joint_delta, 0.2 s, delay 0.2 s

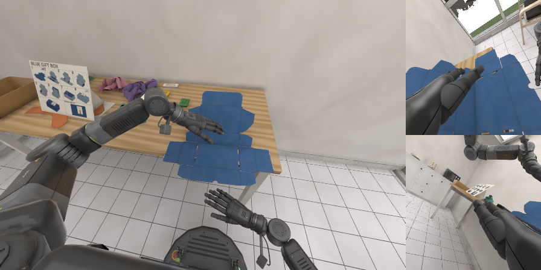R joints -16 27 -25 107 99 -42 -89, 249 -23 701, 15 63 -76, 29 71 64, 29, tips 55 104 74, 26 143 97, 4 153 102, -18 144 97, -40 123 85. L joints 64 45 -57 110 84 -66 -14, 447 95 934, 2 -7 -100, -34 94 -8, 39, tips 71 -92 81, 25 -141 99, 5 -151 104, -17 -145 97, -38 -119 90. Torso joints 270. Base. Head 10 45. Camera 100 14 1358, 66 12 -74, 17 -99 -1

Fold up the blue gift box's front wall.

Rt500500500i500500500m500500500r500500500 L500500500500500500500557t448624529i496511508m499518504r505513507l508494493 B500500500 E499500
